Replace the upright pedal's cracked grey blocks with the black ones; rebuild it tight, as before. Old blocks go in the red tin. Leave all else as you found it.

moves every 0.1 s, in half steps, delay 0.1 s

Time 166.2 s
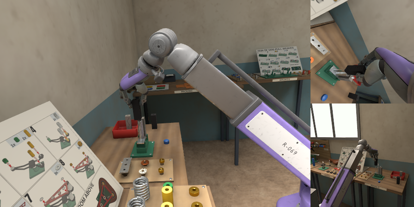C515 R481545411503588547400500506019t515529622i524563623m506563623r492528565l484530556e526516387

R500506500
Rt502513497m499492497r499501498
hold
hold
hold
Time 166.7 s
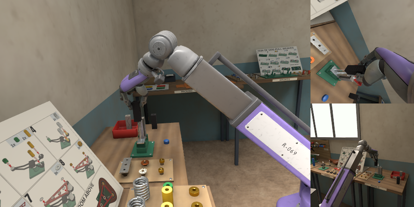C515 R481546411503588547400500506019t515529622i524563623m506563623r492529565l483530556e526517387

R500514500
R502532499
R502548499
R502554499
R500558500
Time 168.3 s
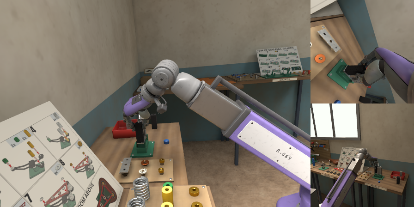C515 R481565411503588547400500506021t515528622i524564623m506563623r492529565l483530556e527534386

Ri500501500r500500501l501500500
Rm500501500r500500499
Rt500499500i500502500m500501500r500500499
Rt500497500i500503500m500503500
Rt500494500i500507500m500508500r500500503l500500503
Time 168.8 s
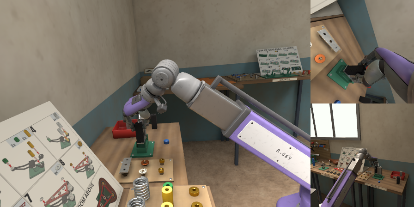C515 R481565411503588547400500506027t515525623i524567623m506567623r492529565l483530556e527534386

Rt500492500i500510500m500510500r499501506l499500508
Rl499500506
Rt500497500l499502509
Rr500501503
Rr500501503l500501506
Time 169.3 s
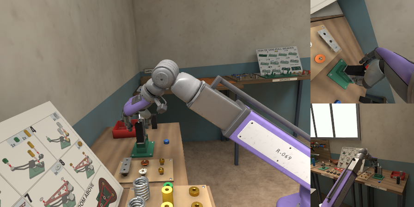C515 R481565411503588547400500506042t515518622i524576623m506575623r491530573l482531566e527534386

Rr500501503l501501504
R501496502r500501503
R501482502r500501503l500501502
R501462502
R501440502
R503432510l501500501
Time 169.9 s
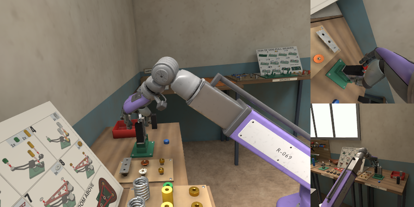C515 R481561411503588547400500506042t515518623i524576623m506576623r492532578l481532570e527529387

R503452538
R506486566
R506516571
R504532554
R503542530
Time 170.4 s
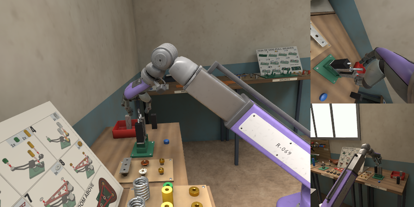C515 R482555422503589546400500506042t515518623i524576623m506576623r492532579l482532571e527526397

R501544511
R501540502
R500532500
R502520499
hold
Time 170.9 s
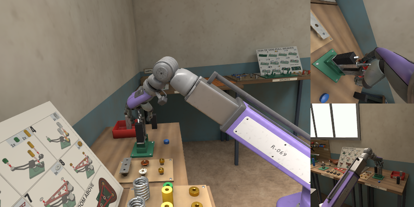C515 R482565425503588547400500506042t515518623i524576623m506576623r492532579l482532571e528534398

hold
hold
Rt500505500i500495500m500496500
Rt500506500i500493500m500494500
Rt500506500i500493500m500494500
Rt500506500i500493500m500494500
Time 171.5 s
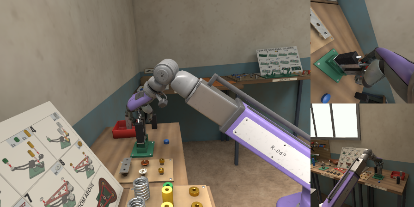C515 R482565425503588547400500506031t515524623i524569623m506570623r492532579l482532571e528534398

Rt500505500i500493500m500494500
Rt500506499i500493499m500494499
Rt500506500i500493499m500494500
Rt500501499i500499500m500497500
Rt501507498i499498500m500498499r500499498l500500499
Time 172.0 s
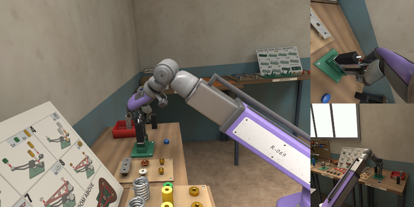C515 R482565425503588547400500506022t514527623i524563623m506563624r492532579l482532571e528534398

Rt502513496i499496499m500496498r500499496l501499497
Rt502516495i499493499m500494497l502499496
Rr500499496l502499496
R500492500i499491498m500492497r500499496l502500496
R500476500r500499496l501499496
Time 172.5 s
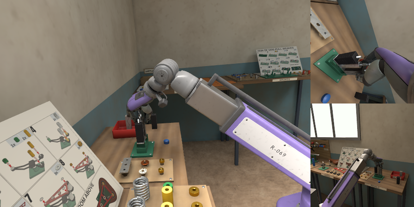C515 R482565425503588547400500506019t515529622i524563623m506563623r492530574l483531565e528534398

R500456500m500493497r500499496l501499496
R500436500i498492498r500499496l501499496
R501426502t502515495r500499496
R501418502r500499496l500500498
R498420505r500499496
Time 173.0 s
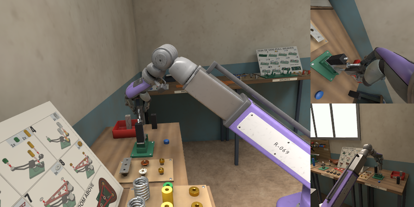C515 R482548425503588547400500506019t515529622i524563623m507563623r492529568l483530559e527521398

R493424513500496500500
R479452535500488500500r500500496l501501499
R462492563500480500500
R449524586502474499500
R443534593501472502500
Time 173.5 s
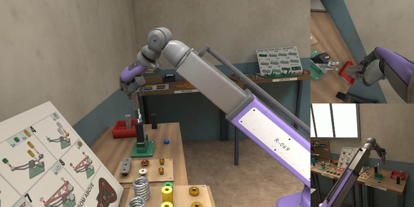C515 R475542435498588547400501494019t515529622i524563623m507563623r492528565l484530557e521513410

R443536593501472502500
R446540594501472502500
R454548579500474500500
R466560557500482500500
R481564534501490502500
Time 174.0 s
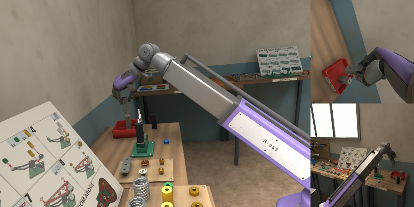C515 R462553455488588545404501473019t515529622i524563623m507563623r492528565l484530557e513521433

R492558515
R499540503501498502500
hold
R502504499
hold
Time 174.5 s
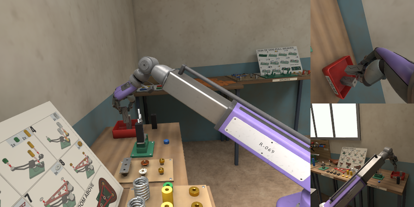C515 R461562457486588545404500471019t515529622i524563623m507563623r492528565l484530557e513529435

hold
R501518497
R499538498500498500500
R499554498
R500552500
R502542499
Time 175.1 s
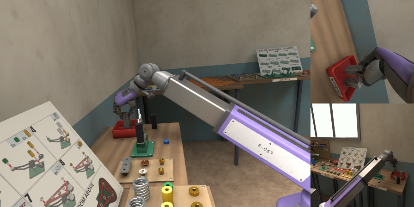C515 R461571457486588545405500470019t515529622i524563623m507563623r492528565l484530557e513537435

R502530499
R502520499
R500514500
hold
hold
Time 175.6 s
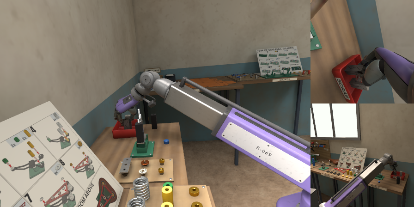C515 R461577457486588545405500470019t515529622i524563623m507563623r492528565l484530557e513542435

hold
Rt501511497i500494499m499495498l500501500
Rt500504499i500498499m500498499r500500499l500501500
Rt500499500i499500500m501500500r500500501l500500501
Ri499501500m500501500r500500501l500499500
Rm500501500
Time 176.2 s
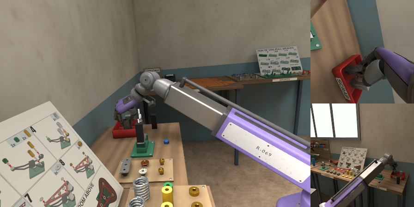C515 R461577457486588545405500470022t515527622i523564623m507564623r492528566l483531557e513542435

Rt500500499i500501500m500501500r500500499
Rt500497500i500503500m500503500
Rt500494500i500509500m500507500r500500503l501500504
Rt500492500i500511500m500510500r499501506l500501508
Rl500501507
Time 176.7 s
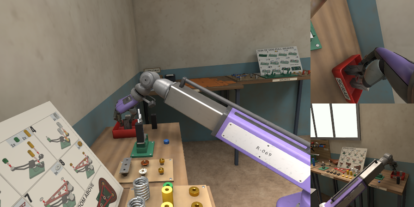C515 R461577457486588545405500470032t515523622i523570623m507570623r492528567l483530559e513542435

Rt500497500l499502506
Rm499502500r500501503l499501507
Rr500501503l500501506
Rr500501503
R502496499r500501503
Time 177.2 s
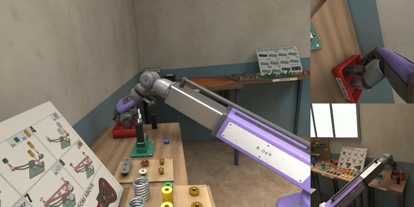C515 R461577457486588545405500470043t515518622i523576623m506576623r492531576l482532569e513542435

R502480499l500501502
R502460499
R511444504500502500500
R523440511500508500500
R552458523500518500500
